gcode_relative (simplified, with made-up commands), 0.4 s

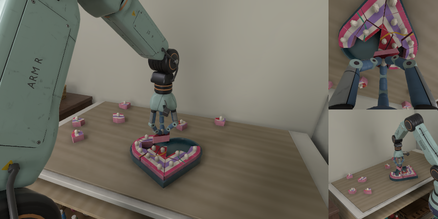R 80 -484 108, 0 0 -100, 97 24 0, 8, tips 0 -12 143, 11 6 143, -10 6 144. Base. Camera -280 -14 452, 55 -73 -40, -79 -61 2

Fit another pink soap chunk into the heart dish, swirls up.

G91 G1 X-38.9 Y-2.5 Z-13.7 A0.0 B0.1 C21.4 S0.0
